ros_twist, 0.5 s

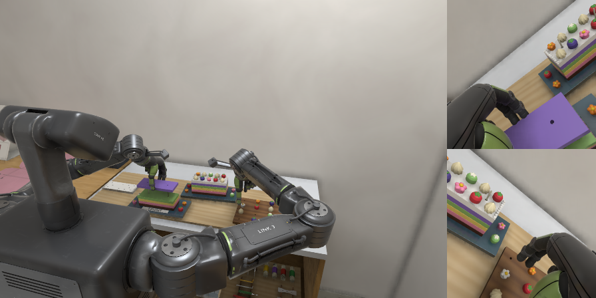R 551 -252 953, 0 0 -100, 100 0 0, 69, tips 15 4 125, 24 89 125, 6 89 126, -10 40 66, -21 39 60. L 517 73 977, 0 -1 -100, -100 0 0, 52, tips 14 -9 125, 24 -76 125, 6 -76 125, -10 -43 56, -22 -42 50. Base. Camera -303 -392 1536, 88 22 -42, 24 -97 1

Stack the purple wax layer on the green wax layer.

right_twist: {linear: {x: 0.000, y: 0.000, z: 0.000}, angular: {x: 0.00, y: 0.00, z: 0.00}}
right_gripper: {position: 0.069}
right_thumb: {thumb_x: 0.000, thumb_y: 0.000, thumb_z: 0.000}
right_index: {index_x: 0.000, index_y: 0.000, index_z: 0.000}
right_middle: {middle_x: 0.000, middle_y: 0.000, middle_z: 0.000}
right_ring: {ring_x: 0.000, ring_y: 0.000, ring_z: 0.000}
right_little: {little_x: 0.000, little_y: 0.000, little_z: 0.000}
left_twist: {linear: {x: 0.000, y: 0.000, z: -0.046}, angular: {x: 0.00, y: 0.00, z: 0.00}}
left_gripper: {position: 0.037}
left_thumb: {thumb_x: 0.000, thumb_y: 0.000, thumb_z: 0.000}
left_index: {index_x: 0.000, index_y: 0.000, index_z: 0.000}
left_middle: {middle_x: 0.000, middle_y: 0.000, middle_z: 0.000}
left_ring: {ring_x: 0.000, ring_y: 0.000, ring_z: 0.000}
left_little: {little_x: 0.000, little_y: 0.000, little_z: 0.000}
cmd_vel: {linear: {x: 0.000, y: 0.000}, angular: {z: 0.000}}
